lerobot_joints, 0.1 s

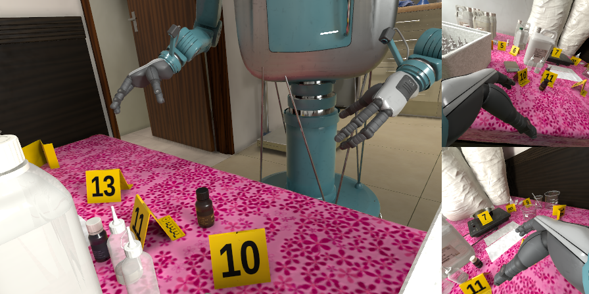R joints -33 23 7 138 -27 -50 130, 381 -371 235, 76 21 -61, 20 -98 -9, 96, tips 15 -12 123, 21 106 124, 4 106 125. L joints -2 42 -32 124 34 -30 56, 359 87 178, -11 -77 -63, -99 4 13, 96, tips 15 12 123, 21 -106 124, 4 -106 125. Torso joints 154. Camera 948 65 363, -86 -36 -35, -35 93 -9
{"right_j1.pos": -32.9, "right_j2.pos": 23.0, "right_j3.pos": 7.0, "right_j4.pos": 138.3, "right_j5.pos": -26.9, "right_j6.pos": -50.4, "right_j7.pos": 130.0, "right_grip.pos": 100, "right_thumb_x.pos": 15.0, "right_thumb_y.pos": -12.0, "right_thumb_z.pos": 123.1, "right_index_x.pos": 21.2, "right_index_y.pos": 105.6, "right_index_z.pos": 124.3, "right_middle_x.pos": 4.0, "right_middle_y.pos": 106.3, "right_middle_z.pos": 125.3, "left_j1.pos": -1.5, "left_j2.pos": 42.4, "left_j3.pos": -31.6, "left_j4.pos": 123.6, "left_j5.pos": 34.0, "left_j6.pos": -30.3, "left_j7.pos": 56.4, "left_grip.pos": 100, "left_thumb_x.pos": 15.1, "left_thumb_y.pos": 11.9, "left_thumb_z.pos": 123.1, "left_index_x.pos": 21.2, "left_index_y.pos": -105.6, "left_index_z.pos": 124.3, "left_middle_x.pos": 4.1, "left_middle_y.pos": -106.1, "left_middle_z.pos": 125.3, "t1.pos": 153.7}

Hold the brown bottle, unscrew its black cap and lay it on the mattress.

{"right_j1.pos": -34.0, "right_j2.pos": 22.5, "right_j3.pos": 8.1, "right_j4.pos": 139.9, "right_j5.pos": -27.5, "right_j6.pos": -49.4, "right_j7.pos": 130.6, "right_grip.pos": 100, "right_thumb_x.pos": 15.0, "right_thumb_y.pos": -12.0, "right_thumb_z.pos": 123.1, "right_index_x.pos": 21.2, "right_index_y.pos": 105.6, "right_index_z.pos": 124.3, "right_middle_x.pos": 4.0, "right_middle_y.pos": 106.3, "right_middle_z.pos": 125.3, "left_j1.pos": -2.8, "left_j2.pos": 42.1, "left_j3.pos": -29.9, "left_j4.pos": 125.8, "left_j5.pos": 33.0, "left_j6.pos": -30.8, "left_j7.pos": 56.0, "left_grip.pos": 100, "left_thumb_x.pos": 15.1, "left_thumb_y.pos": 11.9, "left_thumb_z.pos": 123.1, "left_index_x.pos": 21.2, "left_index_y.pos": -105.6, "left_index_z.pos": 124.3, "left_middle_x.pos": 4.1, "left_middle_y.pos": -106.1, "left_middle_z.pos": 125.3, "t1.pos": 128.6}
